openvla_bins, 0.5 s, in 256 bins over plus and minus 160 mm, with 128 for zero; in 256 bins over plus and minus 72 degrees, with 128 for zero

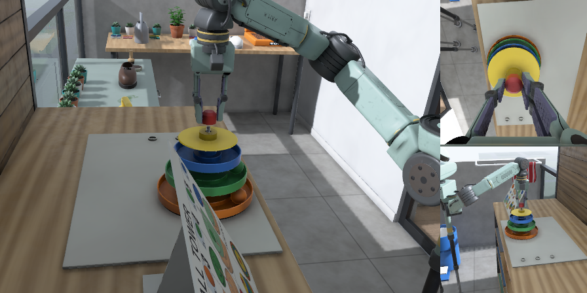R -23 -74 942, -6 91 42, -99 0 -14, 32. Base. Camera 543, 6 -91 -42

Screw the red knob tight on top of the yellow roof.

128 135 131 128 133 130 46 128 128 128
